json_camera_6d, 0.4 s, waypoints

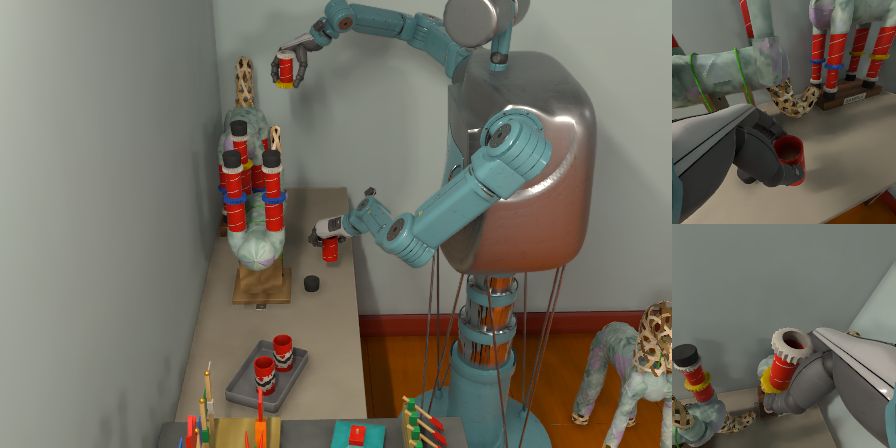R -134 -383 1942, -26 96 10, -83 -28 48, 46, tips 14 15 124, 22 75 125, 4 77 125. L -18 43 1978, -2 42 91, 100 -1 2, 37, tips 15 -19 125, 21 -71 125, 4 -71 126. Base. Camera 1133, 0 -87 -50
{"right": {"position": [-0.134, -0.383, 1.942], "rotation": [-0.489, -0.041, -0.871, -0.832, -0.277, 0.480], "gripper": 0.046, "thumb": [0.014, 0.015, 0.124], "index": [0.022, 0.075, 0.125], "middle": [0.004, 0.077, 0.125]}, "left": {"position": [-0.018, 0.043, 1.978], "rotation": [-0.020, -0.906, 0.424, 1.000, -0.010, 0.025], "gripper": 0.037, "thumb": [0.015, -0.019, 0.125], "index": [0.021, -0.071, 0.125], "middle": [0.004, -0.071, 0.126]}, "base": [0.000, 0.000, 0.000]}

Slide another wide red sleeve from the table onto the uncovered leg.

{"right": {"position": [-0.134, -0.383, 1.942], "rotation": [-0.490, -0.040, -0.871, -0.832, -0.277, 0.481], "gripper": 0.032, "thumb": [0.016, 0.026, 0.123], "index": [0.022, 0.070, 0.124], "middle": [0.004, 0.072, 0.124]}, "left": {"position": [-0.031, -0.044, 1.929], "rotation": [-0.059, -0.905, 0.422, 0.997, -0.033, 0.069], "gripper": 0.022, "thumb": [0.015, -0.030, 0.123], "index": [0.020, -0.064, 0.124], "middle": [0.004, -0.066, 0.125]}, "base": [0.000, 0.000, 0.000]}
